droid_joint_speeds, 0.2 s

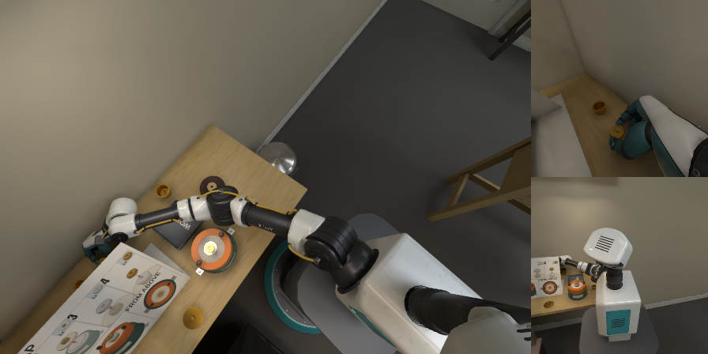R joints 27 57 57 76 -45 24, 535 -652 896, 49 46 -74, 68 -73 0, 11, tips 15 28 124, 16 64 125, 7 45 63, -10 42 56, -22 42 51. Torso joints 326. Base. Camera 178 -260 1792, -26 -23 -94, -71 70 2

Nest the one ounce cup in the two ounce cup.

[0.02, -0.02, -0.04, 0.00, 0.00, -0.04, 1.00, 0.000, 0.000, 0.000, 0.000, 0.000, 0.000, 0.000, 0.000, 0.000, 0.000, 0.000, 0.000, 0.000, 0.000, 0.000, 0.000, 0.000, 0.000, 0.00]
